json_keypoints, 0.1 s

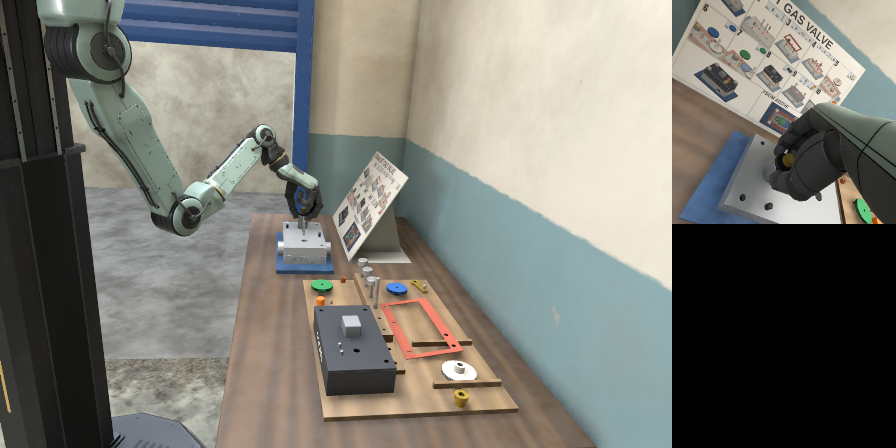R 361 510 911, 3 1 -100, 97 22 4, 23, tips 19 34 149, 30 75 150, 7 77 150, -14 51 68. Base. Camera 748 -782 1343, -20 92 -32, 97 23 7
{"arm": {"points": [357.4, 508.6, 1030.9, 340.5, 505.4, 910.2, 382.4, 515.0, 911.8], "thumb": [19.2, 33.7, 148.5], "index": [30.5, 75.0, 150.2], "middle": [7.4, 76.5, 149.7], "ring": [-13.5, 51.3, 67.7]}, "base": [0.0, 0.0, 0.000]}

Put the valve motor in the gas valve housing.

{"arm": {"points": [356.7, 508.0, 1024.8, 347.1, 506.6, 904.3, 374.4, 512.9, 905.3], "thumb": [20.8, 50.2, 144.1], "index": [29.5, 67.2, 147.7], "middle": [7.3, 68.1, 146.6], "ring": [-13.5, 50.5, 68.2]}}
